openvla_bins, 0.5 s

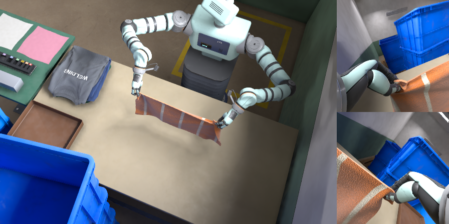R -158 -94 1760, -3 63 77, -38 71 -60, 0, tips 12 34 105, 19 42 105, 2 40 104. L 245 59 1701, -56 37 74, 29 -76 59, 1, tips 10 -27 105, 18 -40 105, 3 -42 106. Base. Camera 2671, 5 -47 -88

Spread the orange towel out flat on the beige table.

132 165 129 128 128 128 0 128 128 128 128 128 128 128 128 128 134 165 129 128 128 128 1 128 128 128 128 128 128 128 128 128 128 128 128
